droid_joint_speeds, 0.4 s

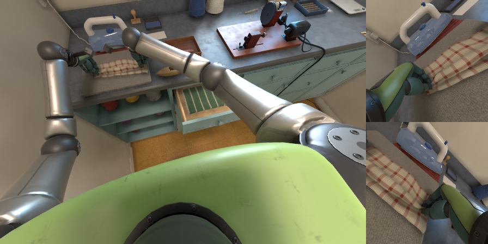R joints 64 1 -62 60 25 -74 51, 700 46 941, 2 0 -100, 100 2 2, 0, tips 15 37 126, 21 50 126, 4 49 127, -12 48 122, -28 49 110. L joints 44 21 -17 75 25 -75 6, 707 276 940, 2 -1 -100, -100 7 -2, 0, tips 17 -43 125, 21 -57 126, 4 -50 127, -12 -47 122, -27 -49 109. Camera 106 -17 1427, 37 -11 -92, -29 -96 0

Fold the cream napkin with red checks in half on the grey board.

[0.02, -0.03, 0.01, -0.10, 0.01, 0.05, -0.04, 1.00, -0.002, -0.017, 0.005, 0.000, 0.010, 0.003, -0.001, 0.013, 0.000, 0.000, 0.005, 0.000, 0.000, 0.008, 0.000, 0.00, -0.01, 0.00, -0.02, 0.00, 0.02, 0.00, 1.00, 0.000, 0.017, 0.005, 0.002, -0.008, 0.001, -0.002, -0.010, 0.002, 0.000, -0.010, 0.000, -0.003, -0.010, 0.000]
